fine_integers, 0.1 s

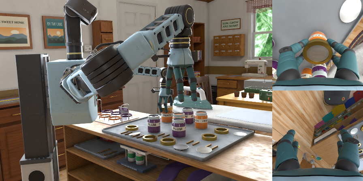R 367 -332 315, 0 0 -100, 0 100 0, 112, tips 19 -66 131, 19 66 131, -19 66 131, -19 -66 131. L 541 483 87, 1 -1 -100, 59 81 0, 44, tips 20 30 129, 19 -30 130, -19 -36 131, -19 37 130. Base. Camera 112 -1116 445, 15 98 -14, 99 -16 -4
36738,-33211,31483,3,31408,38,11170,1857,-6588,13114,1857,6575,13119,-1857,6573,13120,-1857,-6573,13120,54106,48337,8741,9763,29757,-77,4356,1998,2956,12931,1857,-3020,13015,-1857,-3560,13053,-1857,3653,13042,0,0,0

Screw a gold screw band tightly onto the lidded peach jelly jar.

36796,-33136,31491,1,31419,9,11170,1857,-6583,13117,1857,6567,13123,-1857,6567,13123,-1857,-6567,13123,54067,48447,8217,15389,27295,32,2870,1888,797,12339,1857,612,11621,-1857,537,11559,-1857,-640,11546,-9,-2,4
